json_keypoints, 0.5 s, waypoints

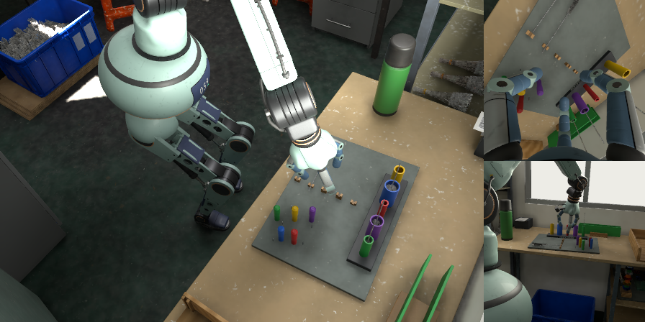R 464 -342 113, 29 11 -95, 96 -2 29, 62, tips 0 -47 147, 32 18 147, -29 17 147. Base. Camera 498 -890 905, -23 55 -80, 96 28 -8
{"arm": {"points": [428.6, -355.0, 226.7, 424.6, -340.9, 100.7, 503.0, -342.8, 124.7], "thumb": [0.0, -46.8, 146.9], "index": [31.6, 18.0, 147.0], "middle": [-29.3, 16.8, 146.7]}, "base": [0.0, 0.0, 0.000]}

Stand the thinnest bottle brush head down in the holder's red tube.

{"arm": {"points": [431.4, -313.0, 220.6, 433.2, -317.3, 98.0, 475.0, -289.8, 108.3], "thumb": [0.0, -27.5, 146.4], "index": [18.9, 11.0, 146.1], "middle": [-19.5, 11.2, 146.8]}, "base": [0.1, 0.1, 0.000]}
